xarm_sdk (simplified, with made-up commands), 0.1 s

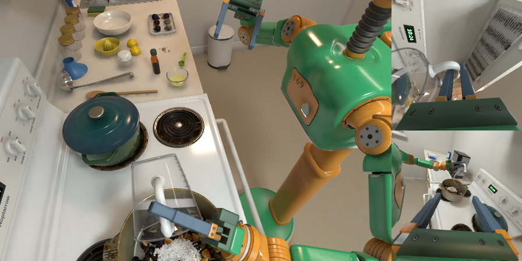R 272 -149 373, 45 84 -31, 89 -40 22, 80. L 507 234 335, 82 -40 41, -26 37 89, 14. Camera 469 374 716, -11 -59 -80, -98 19 -1
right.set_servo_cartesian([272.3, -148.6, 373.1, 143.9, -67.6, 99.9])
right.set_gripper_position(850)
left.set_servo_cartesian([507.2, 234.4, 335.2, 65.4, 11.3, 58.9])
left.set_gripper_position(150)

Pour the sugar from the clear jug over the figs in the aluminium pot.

right.set_servo_cartesian([272.1, -148.7, 373.1, 143.7, -67.6, 100.1])
left.set_servo_cartesian([507.1, 234.2, 335.7, 65.3, 11.4, 58.9])
left.set_gripper_position(0)
